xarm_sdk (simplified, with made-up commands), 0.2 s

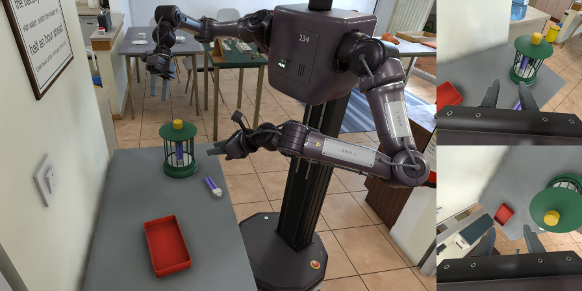R 503 -250 335, 38 47 -79, -76 -33 -56, 50. L 431 -8 224, 35 -78 -51, -90 -43 4, 34. Base. Camera 864 635 746, -48 -68 -55, -83 56 3
right.set_servo_cartesian([503.3, -250.1, 335.4, -144.7, 13.4, -56.9])
right.set_gripper_position(387)
left.set_servo_cartesian([430.7, -7.8, 223.6, 175.7, -59.2, -60.7])
left.set_gripper_position(263)
base.move(0.0, 0.0, 0.0)

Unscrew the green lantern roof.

right.set_servo_cartesian([504.0, -252.9, 323.0, -154.4, 19.7, -74.2])
left.set_servo_cartesian([421.5, -55.1, 190.2, 178.0, -57.8, -65.6])
